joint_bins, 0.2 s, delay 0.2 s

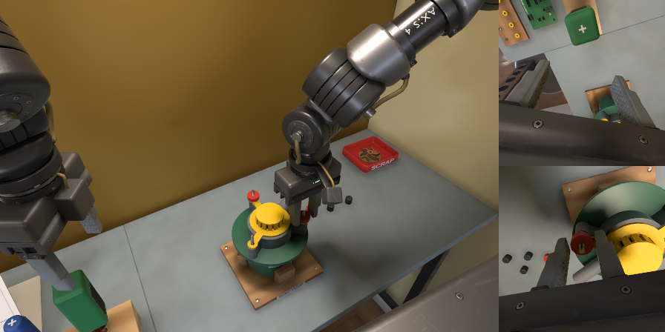R joints 136 -2 -122 115 -41 29 -158, 410 -15 957, 0 0 -100, -8 100 0, 31. L joints 157 45 -129 123 -80 44 40, 386 345 1094, 0 0 -100, 90 -43 0, 74. Torso joints 628. Camera 70 231 1432, 71 -29 -65, -41 -91 -4

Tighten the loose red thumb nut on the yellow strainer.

125 129 132 128 122 128 206 1 128 128 128 128 128 128 128 172 128
